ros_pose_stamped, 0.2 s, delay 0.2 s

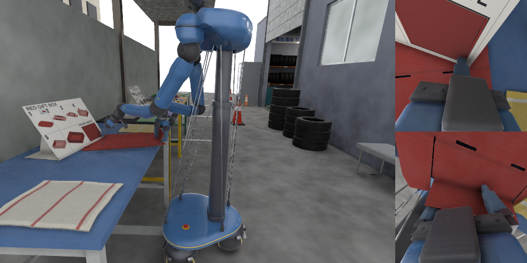R 274 -47 819, 9 1 -100, 73 -68 6, 94. L 664 -45 832, 62 5 -78, 9 -100 0, 0. Base. Camera 9 1308 1232, 1 -97 -26, -100 -2 3
right_pose: {position: {x: 0.2744, y: -0.0473, z: 0.8191}, orientation: {x: 0.916, y: 0.398, z: 0.043, w: 0.013}}
right_gripper: {position: 0.0940}
left_pose: {position: {x: 0.6636, y: -0.0449, z: 0.8319}, orientation: {x: -0.942, y: -0.041, z: -0.331, w: 0.015}}
left_gripper: {position: 0.0000}
base: {forward: 0.0000, left: 0.0000, turn_left: 0.000}

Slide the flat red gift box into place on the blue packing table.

right_pose: {position: {x: 0.2591, y: -0.0540, z: 0.8122}, orientation: {x: 0.934, y: 0.357, z: 0.000, w: 0.001}}
left_pose: {position: {x: 0.6670, y: -0.0421, z: 0.8294}, orientation: {x: -0.938, y: -0.046, z: -0.342, w: 0.017}}
base: {forward: 0.0002, left: -0.0002, turn_left: 0.000}
